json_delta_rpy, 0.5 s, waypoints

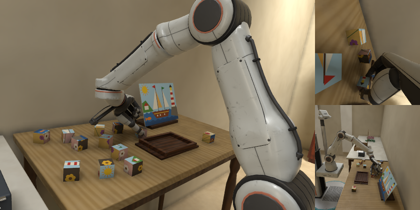R 659 -172 33, -23 -67 -71, 94 -33 0, 21, tips 22 37 176, 22 97 178, 9 61 105, -14 57 94, -30 56 85. Base. Camera -23 416 349, 69 -70 -21, -69 -71 11

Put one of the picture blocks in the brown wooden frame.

{"arm": {"position": {"x": 0.2, "y": 0.3, "z": 16.5}, "rotation": {"roll": 0.3, "pitch": -1.9, "yaw": -0.5}, "grip": 0.02, "thumb": {"thumb_x": 1.3, "thumb_y": 23.8, "thumb_z": -6.2}, "index": {"index_x": 2.7, "index_y": -23.5, "index_z": -6.3}, "middle": {"middle_x": 0.1, "middle_y": 0.2, "middle_z": -8.2}, "ring": {"ring_x": 0.1, "ring_y": 0.0, "ring_z": -7.4}, "little": {"little_x": 0.9, "little_y": 1.2, "little_z": -7.2}}}
